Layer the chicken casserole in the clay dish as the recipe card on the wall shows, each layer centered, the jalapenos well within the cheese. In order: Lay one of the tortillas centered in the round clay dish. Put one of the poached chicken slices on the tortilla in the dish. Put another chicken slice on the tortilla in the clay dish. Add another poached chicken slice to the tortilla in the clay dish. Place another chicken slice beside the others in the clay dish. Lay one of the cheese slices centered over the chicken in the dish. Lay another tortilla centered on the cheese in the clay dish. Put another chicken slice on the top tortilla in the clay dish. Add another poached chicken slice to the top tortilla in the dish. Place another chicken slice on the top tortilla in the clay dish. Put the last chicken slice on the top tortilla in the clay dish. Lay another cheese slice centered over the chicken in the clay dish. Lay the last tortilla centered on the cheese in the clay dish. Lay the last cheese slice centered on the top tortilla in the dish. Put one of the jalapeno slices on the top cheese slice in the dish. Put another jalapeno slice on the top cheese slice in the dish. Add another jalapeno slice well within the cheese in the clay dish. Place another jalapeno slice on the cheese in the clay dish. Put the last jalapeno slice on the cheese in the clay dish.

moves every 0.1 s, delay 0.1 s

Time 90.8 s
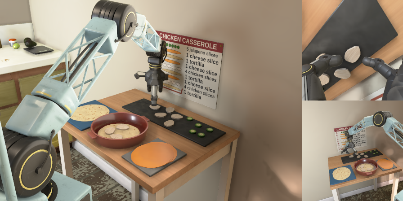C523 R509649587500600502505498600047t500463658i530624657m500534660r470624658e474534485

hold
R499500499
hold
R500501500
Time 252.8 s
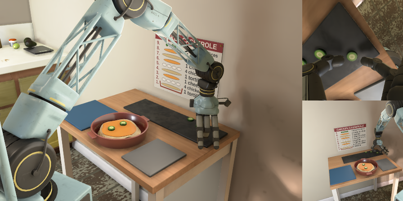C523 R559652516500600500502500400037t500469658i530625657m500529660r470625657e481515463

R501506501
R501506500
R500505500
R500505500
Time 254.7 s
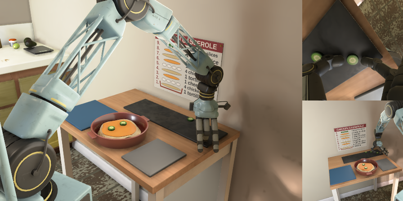C523 R559656516500600500502500400037t500469658i530625657m500529660r470625657e483517465

Rm500495500
Rt500503500m500495500
Rm500495500
Rt500502500m500495500
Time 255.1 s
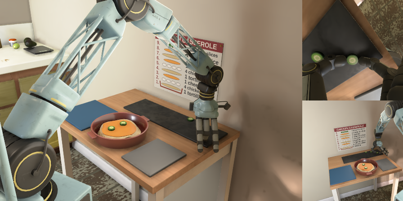C523 R559656516500600500502500400025t500474658i530625657m500523660r470625657e483517465

Rt500503500m500495500
Rt500504500m500495500
Rt500505500m500494500
Rm500499499
Rt500502499i500498502m500496498r500499501
Ri500496503r500497503
Ri500496504m500495498r500496503
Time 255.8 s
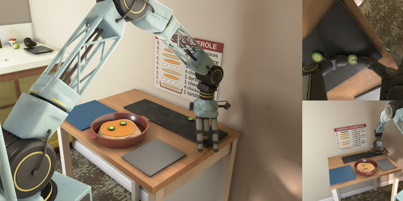C523 R559655516500600500502500400021t500477659i530624657m500520661r470625657e482516464

Ri500496503r500496503
Ri500495504r500497502
Rr500495504
Rt500502499i500496503r500495504
hold
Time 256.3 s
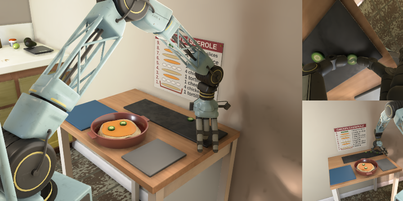C523 R559656516500600500502500400020t500476658i530617663m500520661r470619662e483516464

R500500500
R500498500i500499501
R500497500i500499501r500499501
R500496500
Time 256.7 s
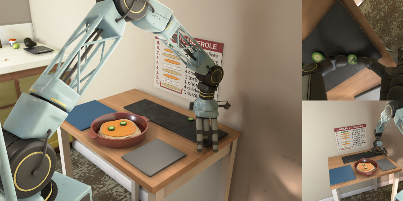C523 R559655516500600500502500400020t500476658i530615665m500519661r470615665e482516464

R500494500
R499488500
R496483499
R484477499
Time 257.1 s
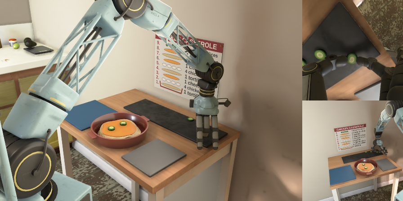C523 R559651516500600500502500400019t500476658i530614666m500519661r470614666e481515464

R470475499r500500499
R458480498499500500500
R450489497
R447496498498500500500
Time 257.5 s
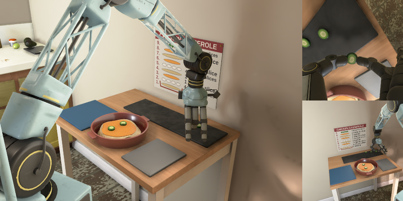C523 R545642515500600500502500400019t500476658i530614666m500519660r470614665e472506459

R446498498
R446499498r500500501
R446499497498500501500
R446499497
